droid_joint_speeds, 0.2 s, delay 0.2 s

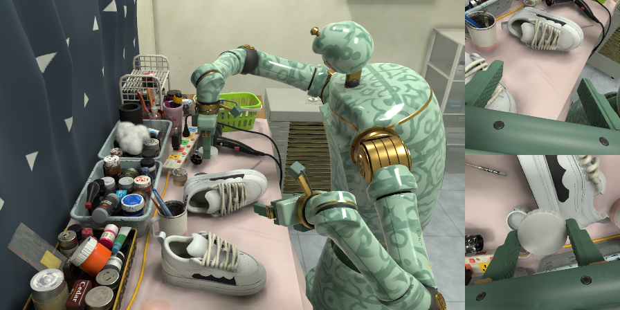R joints 124 13 -92 86 -113 112 -139, 555 -12 174, 0 2 -100, 7 100 2, 56. L joints 6 49 53 133 -95 110 -68, 386 313 218, 37 -80 -47, -91 -41 -1, 92. Torso joints 133. Camera 509 1079 770, -2 -87 -49, -100 1 2

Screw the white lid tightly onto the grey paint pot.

[-0.19, 0.10, -0.20, -0.02, -0.02, -0.31, -0.91, 0.58, 0.00, 0.00, 0.01, 0.00, 0.00, 0.00, -0.01, 0.17, 0.000]
